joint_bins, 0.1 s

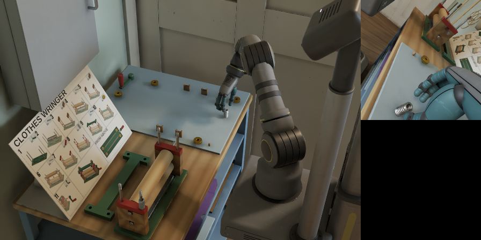R joints 47 45 -20 81 40 87 -147, 321 -313 61, 0 0 -100, 37 93 0, 28, tips 13 18 104, 18 60 106, 3 60 106. Torso joints 429. Base. Camera -86 1102 1249, 29 -70 -65, -93 -38 -1

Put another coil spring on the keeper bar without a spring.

128 131 129 128 129 126 127 74 128 127 129 128 129 129 128 128 129 128 128 128 128
